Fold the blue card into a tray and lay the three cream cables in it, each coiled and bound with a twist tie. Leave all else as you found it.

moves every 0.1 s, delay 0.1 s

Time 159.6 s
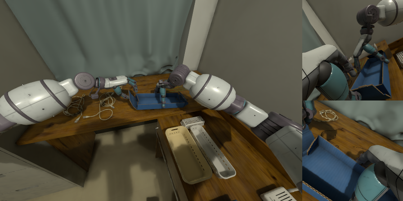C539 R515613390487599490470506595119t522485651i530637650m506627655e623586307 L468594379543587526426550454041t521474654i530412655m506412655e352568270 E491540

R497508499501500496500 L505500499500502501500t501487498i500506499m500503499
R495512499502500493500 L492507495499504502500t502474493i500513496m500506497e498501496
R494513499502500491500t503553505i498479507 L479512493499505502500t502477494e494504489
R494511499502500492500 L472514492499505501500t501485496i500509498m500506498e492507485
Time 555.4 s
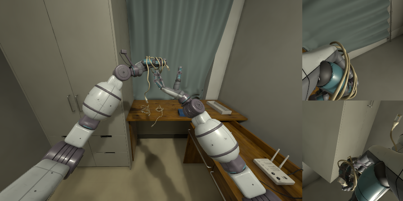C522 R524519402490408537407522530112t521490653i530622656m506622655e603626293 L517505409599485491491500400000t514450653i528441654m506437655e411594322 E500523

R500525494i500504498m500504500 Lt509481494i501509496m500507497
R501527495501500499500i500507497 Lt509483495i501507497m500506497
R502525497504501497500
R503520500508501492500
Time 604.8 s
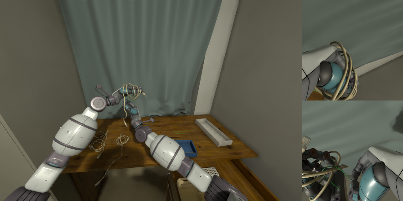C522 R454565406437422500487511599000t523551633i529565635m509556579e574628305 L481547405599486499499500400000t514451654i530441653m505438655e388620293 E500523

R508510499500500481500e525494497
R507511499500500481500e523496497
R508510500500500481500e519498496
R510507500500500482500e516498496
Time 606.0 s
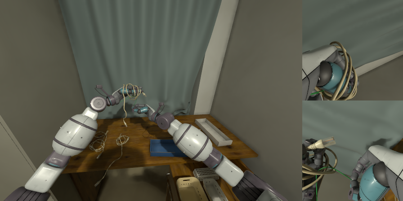C522 R467579405400494501500517598000t523551633i529565635m509556579e599616304 L481546405599486499499500400000t514451654i530441653m505438655e387620293 E500523

R515498500500499481500
R514497500500499481500
R515495500500500482500
R514495499500500482500
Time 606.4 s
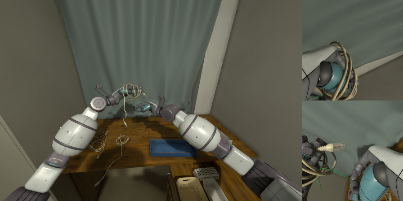C522 R473580405401517501504517598000t523551633i529565635m509556579e607604308 L481547405599486499499500400000t514451654i530441653m505438655e388620293 E500523

R515493500500500481500
R514491500500499481500e509462512
R514491500500499482500
R514491500499500483500
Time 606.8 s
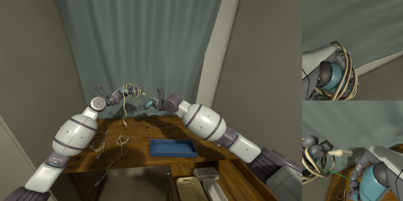C522 R480578405411545501509515598000t523551633i529565635m509556579e612591312 L481546405599486499499500400000t514451654i530441653m505438655e387621293 E500523

R508494500499500489500
R502497500500500495500
hold
R500499500
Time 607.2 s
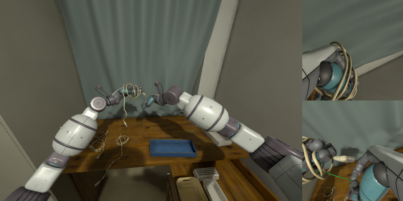C522 R484576405419559501512514598000t523551633i529565635m509556579e613583315 L481547405599486499499500400000t514451654i530441653m505438655e388621293 E500523

hold
hold
hold
hold
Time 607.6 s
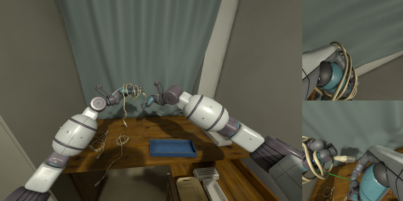C522 R484576405419559501512514598000t523551633i529565635m509556579e613582315 L481546405599486499499500400000t514451654i530441653m505438655e387620293 E500523

Rt501506497i500494497m500500501
Rt501498499i499503499m500499506
Rt501488501i499512500m500500507
Rt501486500i498514500m500498510
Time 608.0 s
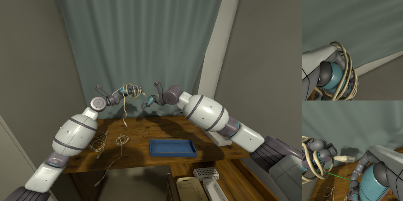C522 R484576405419559501512514598000t523551633i528565635m509556580e613582315 L481546405599486499499500400000t514451654i530441653m505438655e388620293 E500523

Rt501487500i498513500m500499509
Rt500494499i498506500
Rt500498500
hold
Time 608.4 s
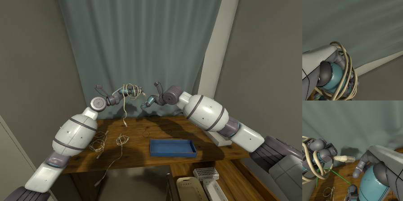C522 R484576405419559501512514598009t524537633i526580635m509554591e613582315 L481546405599486499499500400000t514451654i530441653m505438655e387620293 E500523

Ri500499500
hold
hold
hold
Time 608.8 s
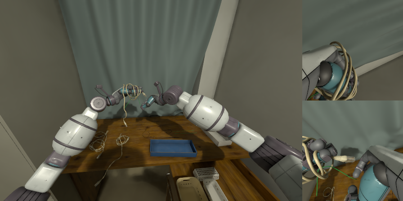C522 R484576405419559501512514598010t524536633i526580635m509554592e613582315 L481546405599486499499500400000t514451654i530441653m505437655e387620293 E500523

hold
hold
hold
hold
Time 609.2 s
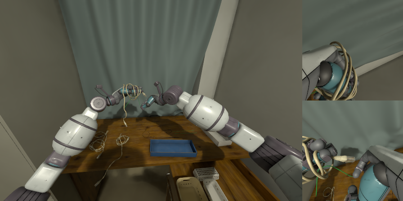C522 R484576405419559501512514598010t524536633i526580635m509554592e613582315 L481546405599486499499500400000t514451654i530441654m505437655e387620293 E500523

R504501500
R511503498
R517505497500500501500
R519505497501499503500
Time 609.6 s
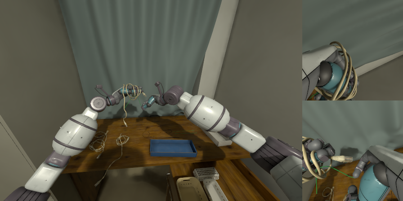C522 R486577405419559501512514598010t524536633i526580635m509554592e614583313 L481547405599486499499500400000t514451654i530441654m505437655e388620293 E500523

R519504498502499507500
R517504498503499513500e519517479
R516503498504499519500
R515502497505499523500
